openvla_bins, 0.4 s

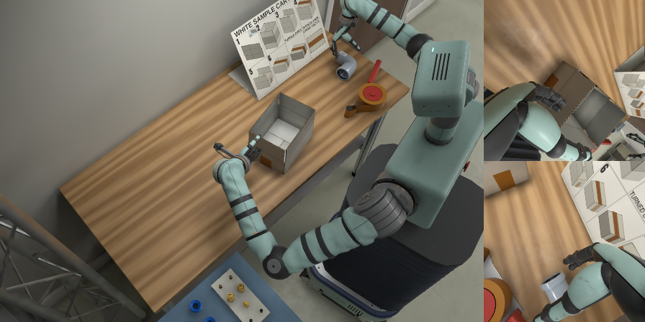R 405 -420 1676, 51 73 46, -77 15 62, 80, tips 13 -7 104, 18 85 105, 3 85 105. L 50 -57 1407, 58 -72 38, 3 -44 -90, 66, tips 13 0 104, 18 -79 105, 3 -78 106. Base. Camera 1419, -4 -49 -87

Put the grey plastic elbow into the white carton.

145 112 141 152 91 96 253 128 128 128 128 128 128 128 128 128 128 128 128 128 128 128 209 128 128 128 128 128 128 128 128 128 128 128 128
